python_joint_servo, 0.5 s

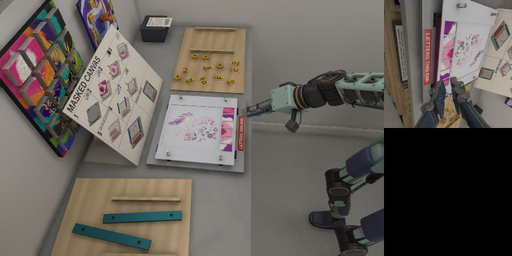R joints -57 58 -65 137 -29 -35 -48, 536 -81 118, 66 -29 -69, 74 34 57, 14. Torso joints 426. Base. Camera 612 524 799, 12 -61 -78, -99 -11 -6
arm.servo_j([-0.995, 1.010, -1.130, 2.396, -0.511, -0.607, -0.830])
arm.gripper.move(0.014)
torso.move(0.426)
base.move(0.000, 0.000, 0.000)

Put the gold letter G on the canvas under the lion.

arm.servo_j([-0.647, 0.573, -0.760, 2.288, -1.158, -0.049, -0.752])
